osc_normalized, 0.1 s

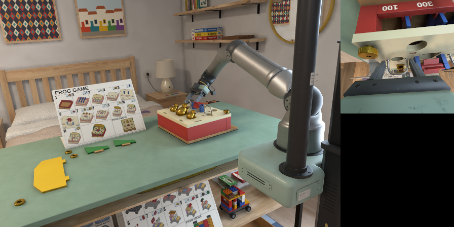R 699 53 118, -7 74 -67, -100 -8 2, 65. Base. Camera -525 755 502, 86 -41 -29, -45 -89 -7

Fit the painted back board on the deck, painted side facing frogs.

[-0.002, -0.005, 0.003, 0.000, 0.000, 0.000, -0.33, 0.000, 0.000, 0.000]
